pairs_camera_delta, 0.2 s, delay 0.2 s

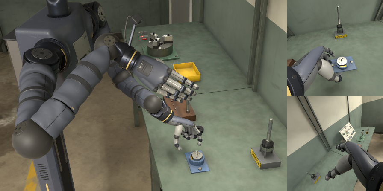R 105 -42 1041, 75 29 59, 46 42 -78, 96, tips 15 -12 123, 21 106 124, 4 106 125, -13 107 122, -28 104 102. L 181 198 1481, 23 97 8, -94 24 -23, 44, tips 15 -6 122, 15 -87 123, 7 -44 74, -10 -40 66, -22 -39 59. Base. Camera 1023, -5 -85 -53

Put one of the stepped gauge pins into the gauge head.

R: position x=-1 y=-1 z=+0 rotation rx=+0.0 ry=+0.0 rz=+0.0 | L: position x=-47 y=-49 z=+72 rotation rx=+5.2 ry=-7.3 rz=-1.2 grip=-26 thumb thumb_x=+2 thumb_y=-18 thumb_z=-15 index index_x=+3 index_y=+18 index_z=-16 middle middle_x=+0 middle_y=+0 middle_z=+0 ring ring_x=+0 ring_y=+0 ring_z=+0 little little_x=+0 little_y=+0 little_z=-1 | base forward=+0 left=+0 turn_left=+0.0
